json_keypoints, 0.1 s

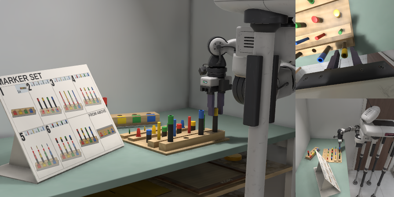R 491 -118 104, -1 1 -100, -1 -100 -1, 34. Base. Camera -597 1136 429, 74 -65 -17, -66 -76 1
{"arm": {"points": [491.4, -119.0, 223.6, 490.9, -91.2, 103.7, 490.5, -145.4, 103.4]}, "base": [0.0, 0.0, 0.000]}

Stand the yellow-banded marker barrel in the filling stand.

{"arm": {"points": [491.3, -118.7, 222.4, 490.8, -108.0, 102.4, 490.7, -128.1, 102.3]}, "base": [0.0, -0.1, 0.000]}
